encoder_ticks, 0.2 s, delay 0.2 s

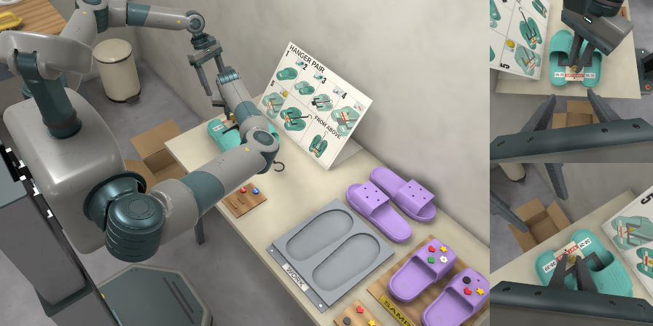R joints 71 -10 -86 63 -119 69 26, 656 252 71, 24 26 -94, 75 -66 0, 21. L joints 87 57 -101 84 -69 63 -59, 661 360 139, 7 -40 -91, -98 -19 1, 79. Torso joints 757. Base. Camera -15 -706 1187, 39 51 -77, 80 -60 1
2857,1932,1066,2769,692,2833,2346,21,3043,2695,902,3002,1263,2770,1372,79,757,0,0,2048

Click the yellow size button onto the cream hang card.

2849,1934,1062,2761,689,2823,2340,11,3043,2695,902,3002,1263,2770,1372,79,757,0,0,2048
